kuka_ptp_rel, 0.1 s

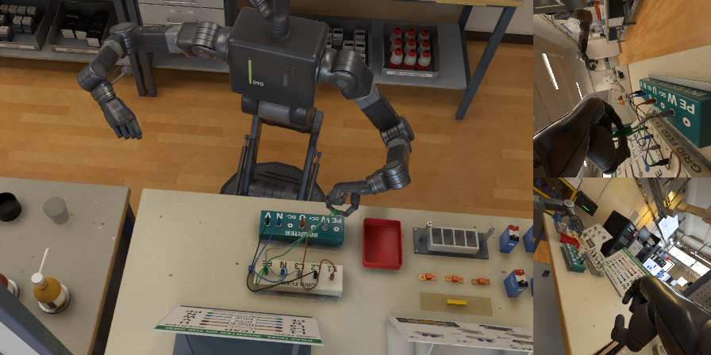R joints -20 70 40 113 121 -67 -44, 356 -350 253, 24 34 -91, 52 74 42, 10, tips 18 29 107, 17 65 108, 6 43 74, -10 40 66, -21 39 60. L joints -5 38 24 118 99 -75 -114, 399 292 164, 83 -27 -49, 26 96 -10, 1, tips 17 -35 106, 19 -56 108, 7 -45 62, -11 -43 55, -22 -42 51. Torso joints 369. Base. Camera 1265 313 1716, -51 -14 -85, -27 96 1

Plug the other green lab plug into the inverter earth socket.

L: PTP_REL {A1 -1.00, A2 -1.08, A3 0.21, A4 -0.94, A5 -0.01, A6 -0.08, A7 -2.91}
L: GRIP(0.0)
L: SET_index({index_x -0.1, index_y -0.9, index_z 0.5})
